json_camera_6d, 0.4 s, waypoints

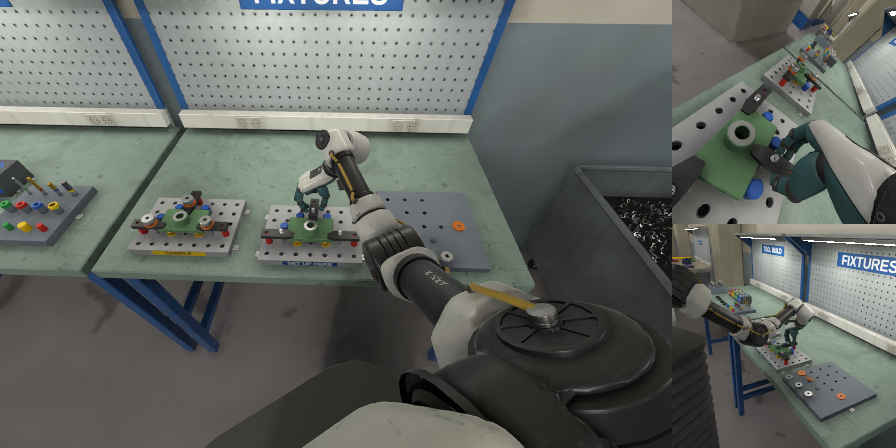R -66 -50 831, 0 64 77, -100 -1 1, 28, tips 15 25 124, 24 68 125, 6 68 125, -10 43 56, -22 41 51. Base. Head -30 50. Camera 1535, 0 -64 -77
{"arm": {"position": [-0.066, -0.050, 0.831], "rotation": [-0.018, 0.766, -0.643, -1.000, -0.013, 0.013], "gripper": 0.028, "thumb": [0.015, 0.025, 0.124], "index": [0.024, 0.068, 0.125], "middle": [0.006, 0.068, 0.125], "ring": [-0.010, 0.043, 0.056], "little": [-0.022, 0.041, 0.051]}, "base": [0.000, 0.000, 0.000], "head": [-0.522, 0.871]}

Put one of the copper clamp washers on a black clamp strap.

{"arm": {"position": [-0.065, -0.051, 0.829], "rotation": [-0.018, 0.766, -0.643, -1.000, -0.013, 0.012], "gripper": 0.038, "thumb": [0.015, 0.019, 0.124], "index": [0.024, 0.075, 0.125], "middle": [0.006, 0.075, 0.125], "ring": [-0.010, 0.041, 0.060], "little": [-0.022, 0.039, 0.056]}, "base": [0.000, 0.000, -0.001], "head": [-0.522, 0.871]}
